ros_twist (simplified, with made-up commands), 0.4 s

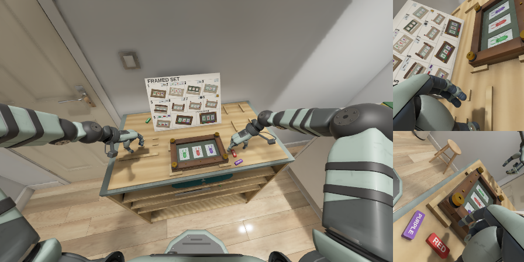R 515 -201 906, -1 0 -100, -17 98 0, 47, tips 13 0 102, 12 82 105, 5 37 63, -8 34 55. L 478 269 972, -1 0 -100, -82 57 1, 34, tips 13 -16 105, 20 -62 106, 5 -62 106, -8 -34 55. Base. Head 0 47. Camera 134 0 1450, 68 0 -73, 0 -100 0

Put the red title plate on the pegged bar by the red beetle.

right_twist: {linear: {x: 0.001, y: 0.000, z: -0.026}, angular: {x: 0.00, y: 0.00, z: 0.00}}
right_gripper: {position: 0.023}
right_thumb: {thumb_x: 0.002, thumb_y: 0.034, thumb_z: -0.016}
right_index: {index_x: 0.002, index_y: -0.035, index_z: -0.025}
right_middle: {middle_x: 0.000, middle_y: 0.000, middle_z: 0.000}
right_ring: {ring_x: 0.000, ring_y: 0.000, ring_z: 0.000}
left_twist: {linear: {x: 0.000, y: 0.000, z: 0.000}, angular: {x: 0.00, y: 0.00, z: 0.00}}
left_gripper: {position: 0.034}
left_thumb: {thumb_x: 0.000, thumb_y: 0.000, thumb_z: 0.000}
left_index: {index_x: 0.000, index_y: 0.000, index_z: 0.000}
left_middle: {middle_x: 0.000, middle_y: 0.000, middle_z: 0.000}
left_ring: {ring_x: 0.000, ring_y: 0.000, ring_z: 0.000}
cmd_vel: {linear: {x: 0.000, y: 0.000}, angular: {z: 0.000}}
head: {pan: 0.00, tilt: 0.00}
